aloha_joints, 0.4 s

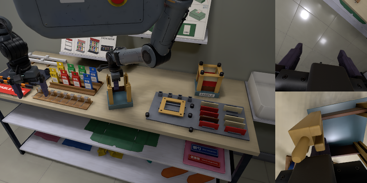R joints 13 -6 -30 57 -5 -70 121, 425 -25 852, 1 1 -100, -100 -8 -1, 5. L joints 47 82 -104 139 -49 -43 130, 150 320 1050, 0 0 -100, 0 -100 0, 94. Torso joints 687. Base. Camera -544 -45 1555, 79 -9 -61, -12 -99 -1
[0.822, 1.440, -1.812, 2.422, -0.853, -0.752, 2.272, 1.00, 0.223, -0.100, -0.528, 0.995, -0.088, -1.229, 2.110, 0.05, 0.687, 0.000, 0.000, 0.000]

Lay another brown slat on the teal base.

[0.823, 1.441, -1.812, 2.423, -0.854, -0.752, 2.272, 1.00, 0.224, -0.100, -0.528, 0.991, -0.087, -1.226, 2.110, 0.18, 0.686, 0.000, 0.000, 0.000]
